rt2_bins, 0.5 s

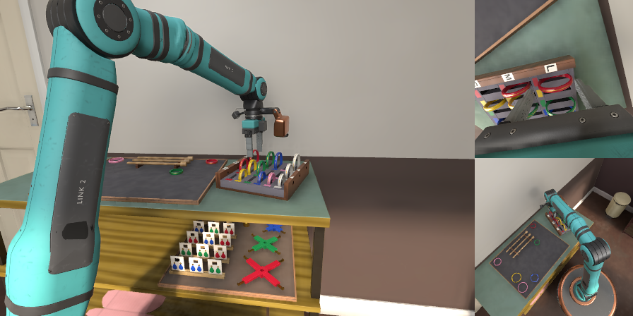R 586 -485 78, -1 -2 -100, 82 -57 0, 80. Camera -341 -292 314, 95 -13 -27, -14 -99 -3

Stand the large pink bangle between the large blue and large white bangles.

0 123 208 157 103 144 146 63
